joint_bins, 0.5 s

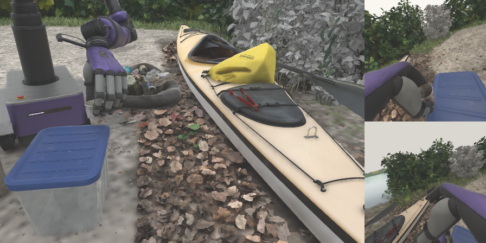R joints 63 8 -55 123 16 -81 93, 692 204 841, 13 76 -63, 99 -4 15, 168, tips 26 -19 216, 37 182 218, 7 183 219, -22 184 213, -49 181 180. L joints 32 16 -33 97 0 -60 53, 859 140 377, 19 -27 -94, -97 -17 -15, 54, tips 26 -39 217, 37 -120 219, 7 -118 219, -21 -114 213, -48 -118 191. Torso joints 182. Camera 1867 -45 778, -79 44 -43, 49 87 0

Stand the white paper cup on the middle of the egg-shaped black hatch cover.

128 128 128 128 128 128 128 255 128 128 128 128 128 128 128 128 128 128 128 128 128 128 128 119 145 146 139 130 123 136 58 128 128 128 128 128 128 128 128 128 128 128 128 128 128 128 128
